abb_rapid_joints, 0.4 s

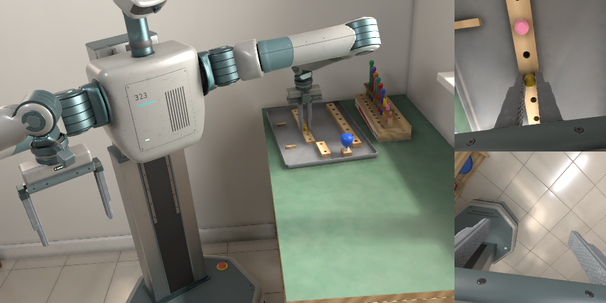R joints 101 68 -77 132 -71 105 -114, 413 -343 288, 0 0 -100, 0 -100 0, 128. L joints 103 54 107 127 101 64 -31, -3 624 35, 0 0 -100, 47 88 0, 18. Torso joints 671. Base. Camera 1252 -414 833, -78 42 -48, 52 84 -12
T_ROB_R: MoveAbsJ [101.4,68.5,-76.6,131.6,-70.5,104.8,-113.8], vmax, fine, tool0;
T_ROB_R: g_MoveTo 128.0;
T_ROB_L: MoveAbsJ [103.3,53.8,106.8,127.3,101.1,63.5,-30.7], vmax, fine, tool0;
T_ROB_L: g_MoveTo 17.6;
Set_torso [671.3];
Set_base [0.0,0.0,0.0];

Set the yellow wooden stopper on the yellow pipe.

T_ROB_R: MoveAbsJ [101.5,68.4,-76.6,131.5,-70.5,104.9,-113.8], vmax, fine, tool0;
T_ROB_L: MoveAbsJ [105.2,47.6,94.6,125.4,90.4,71.2,-21.7], vmax, fine, tool0;
T_ROB_L: g_MoveTo 0.0;
Set_base [-0.2,0.1,0.0];
